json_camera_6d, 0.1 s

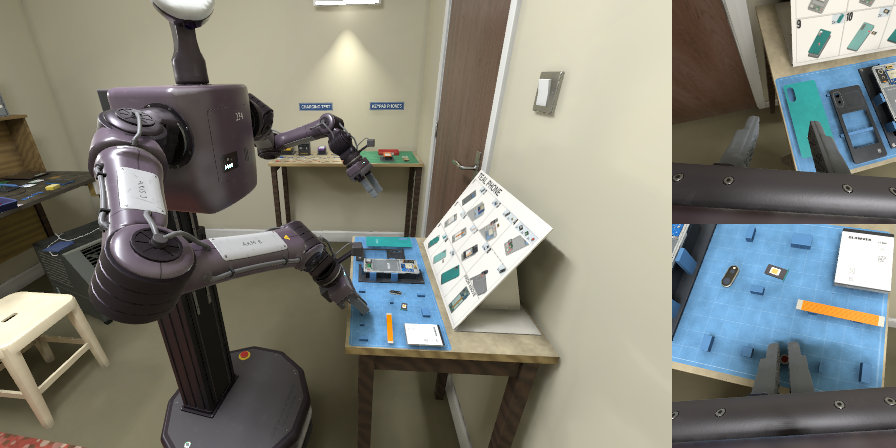R 64 200 779, 60 67 44, 20 41 -89, 8. L 141 -114 1118, 61 79 10, -37 40 -84, 50. Base. Camera 535, -2 -91 -42
{"right": {"position": [0.064, 0.200, 0.779], "rotation": [0.775, -0.623, -0.107, 0.205, 0.407, -0.890], "gripper": 0.008}, "left": {"position": [0.141, -0.114, 1.118], "rotation": [0.702, -0.468, -0.536, -0.374, 0.398, -0.837], "gripper": 0.050}, "base": [0.000, 0.000, 0.000]}

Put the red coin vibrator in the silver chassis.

{"right": {"position": [0.067, 0.183, 0.786], "rotation": [0.769, -0.631, -0.105, 0.209, 0.403, -0.891], "gripper": 0.008}, "left": {"position": [0.141, -0.113, 1.118], "rotation": [0.702, -0.468, -0.537, -0.374, 0.399, -0.837], "gripper": 0.050}, "base": [0.000, 0.000, 0.000]}
